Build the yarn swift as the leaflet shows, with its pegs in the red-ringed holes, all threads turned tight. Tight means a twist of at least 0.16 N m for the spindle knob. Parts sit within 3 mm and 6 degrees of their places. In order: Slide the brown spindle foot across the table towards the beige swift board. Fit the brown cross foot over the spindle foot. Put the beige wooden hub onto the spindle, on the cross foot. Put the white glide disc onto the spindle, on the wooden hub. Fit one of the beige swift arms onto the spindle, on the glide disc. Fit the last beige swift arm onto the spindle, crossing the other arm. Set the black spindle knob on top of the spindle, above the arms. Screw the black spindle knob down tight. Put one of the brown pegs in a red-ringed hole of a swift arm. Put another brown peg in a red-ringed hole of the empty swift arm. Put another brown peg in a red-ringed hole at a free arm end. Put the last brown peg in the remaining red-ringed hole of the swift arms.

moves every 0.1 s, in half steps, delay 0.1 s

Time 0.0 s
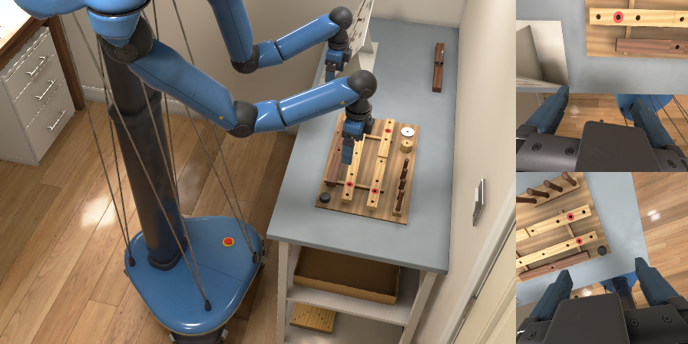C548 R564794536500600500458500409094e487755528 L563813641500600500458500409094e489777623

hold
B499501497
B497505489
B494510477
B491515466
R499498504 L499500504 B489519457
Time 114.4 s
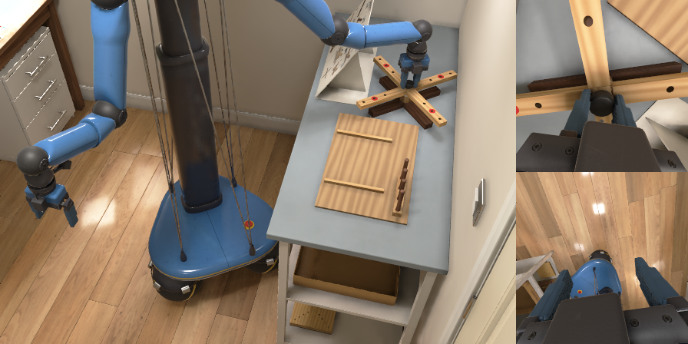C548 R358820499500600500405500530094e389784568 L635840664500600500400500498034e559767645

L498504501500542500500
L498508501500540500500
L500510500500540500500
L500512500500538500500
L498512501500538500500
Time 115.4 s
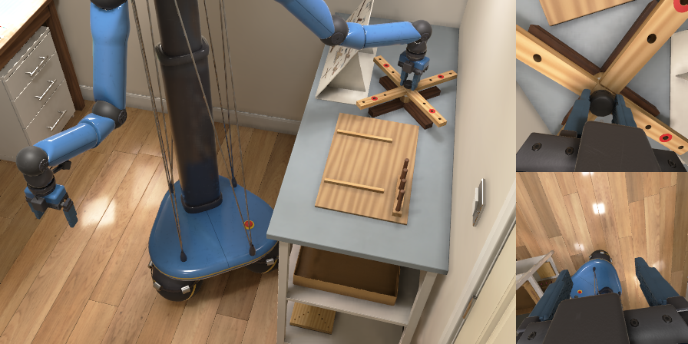C548 R357820498500600500405500530094e389784568 L635840664501600500425500566035e559767645

hold
L503502501500500500500
hold
hold
hold
L500500500
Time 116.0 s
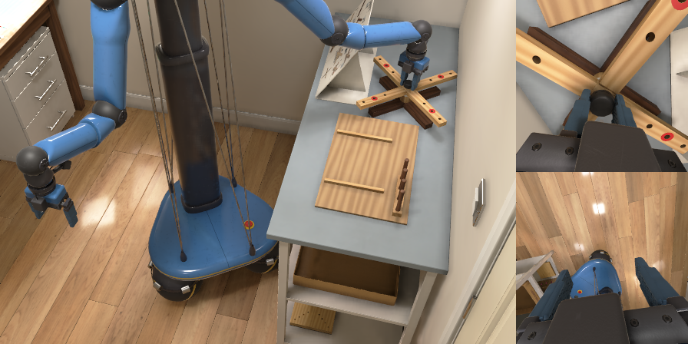C548 R357820499500600500405500530094e389784568 L635840664501600500426500567034e559767645

hold
hold
hold
L501500502500500500514
hold
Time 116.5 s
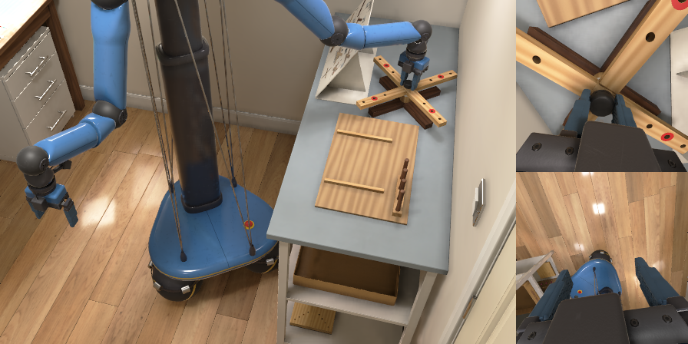C548 R358820499500600500405500530094e389784568 L635840664501600500426500567034e558768645

hold
hold
hold
L500500500
L499498498
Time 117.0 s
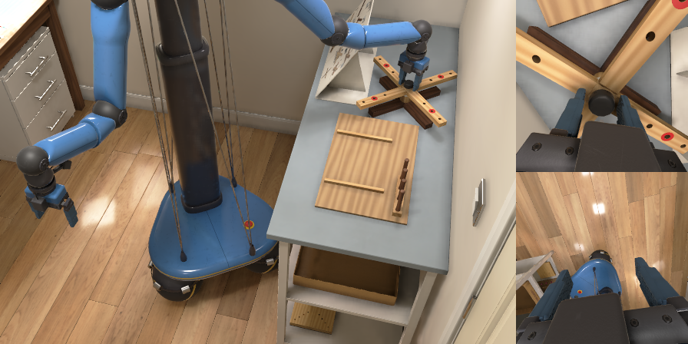C548 R358820499500600500405500530094e389784568 L635840664501600500426500567048e559767646

L499486498501502502500
L498472496
L494458479496494502500
L488450455495486503482
L483464428494476505500
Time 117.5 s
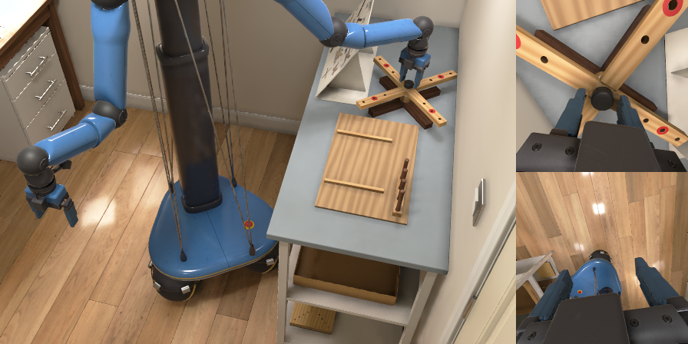C548 R358820499500600500405500530094e389784568 L635834662500600499425500566048e557769644

L479484403492468506500
L477496393492464506500
L477496393489464505500
L477496395489466505500
L480496396489466505500
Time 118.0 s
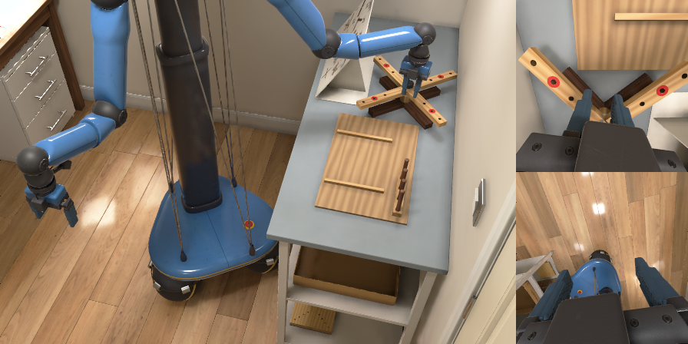C548 R358820498500600500405500530094e389784568 L629829636496600492409500541030e551774635

L479496394488466504500
L479496394487464502500
L479496394489464501500
L479496394489466501500
L479494394488466499500
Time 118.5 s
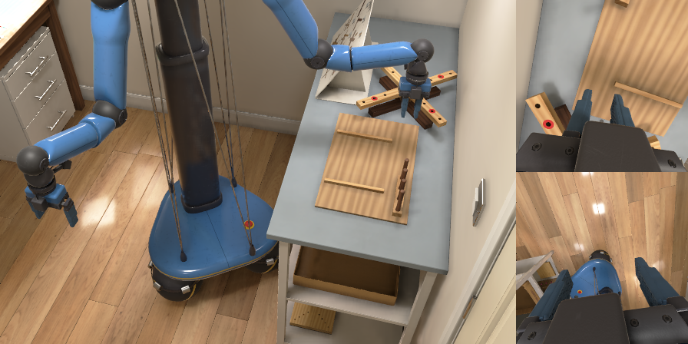C548 R358820499500600500405500530094e389784568 L623828607498598481400500509030e545777627

L480494396488464499500
L483494396488464499500
L483496396488466499500
L483496401489468497500
L483498410489470497500
